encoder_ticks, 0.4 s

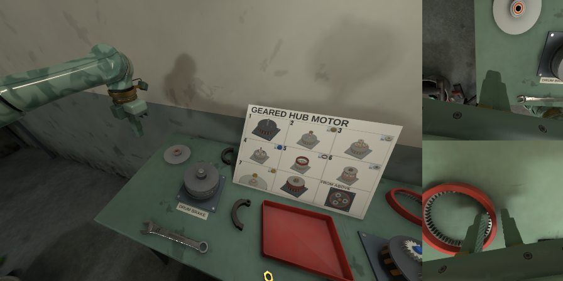R joints 109 76 -118 67 -106 88 -128, 448 -619 32, -1 0 -100, -100 -3 1, 26. L joints 112 55 -91 94 139 -122 62, 517 325 194, 0 1 -100, -34 -94 -1, 0. Torso joints 279. Base. Camera 175 14 484, 76 13 -64, 17 -99 0
3286,2914,708,2815,837,3047,594,26,3318,2677,1015,3121,3634,655,2755,0,279,0,0,2048

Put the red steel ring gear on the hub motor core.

3276,2914,709,2815,844,3034,599,26,3318,2677,1015,3121,3634,655,2755,0,279,0,0,2048
